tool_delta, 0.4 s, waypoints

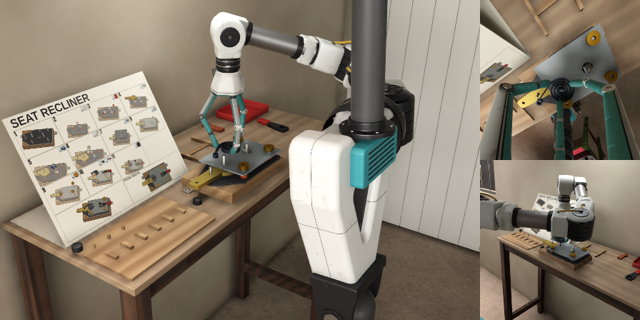R -24 605 1318, 0 100 0, 99 0 -13, 47, tips 0 -29 199, 25 15 199, -27 16 199. Base. Camera 708, 0 44 90, 100 -1 0

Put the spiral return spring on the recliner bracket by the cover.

R491490500501500494485t500518495i474485491m527483491 B500500500
